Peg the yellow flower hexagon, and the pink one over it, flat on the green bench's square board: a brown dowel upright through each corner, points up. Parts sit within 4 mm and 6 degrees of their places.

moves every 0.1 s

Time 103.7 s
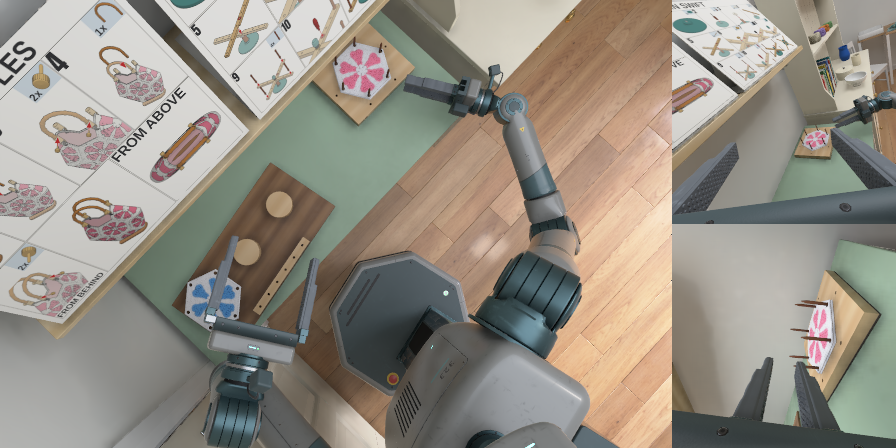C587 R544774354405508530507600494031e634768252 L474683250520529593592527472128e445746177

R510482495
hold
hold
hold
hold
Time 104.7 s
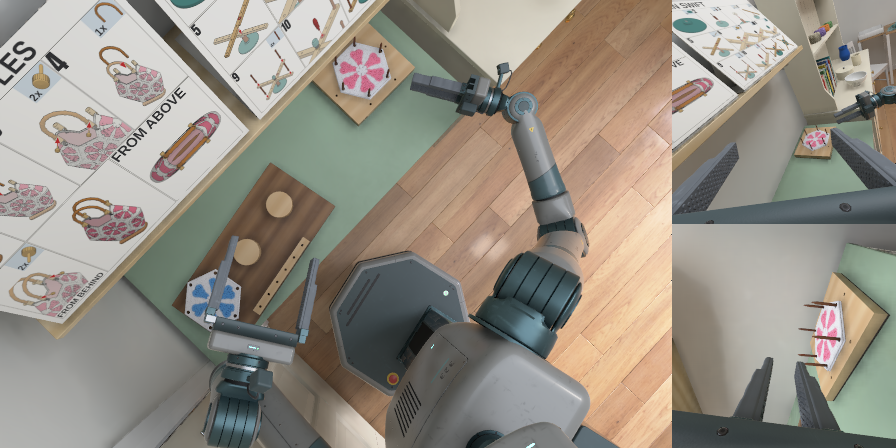C587 R548769353405508530506600494031e637767252 L474683250520529593592527472128e445746177

done
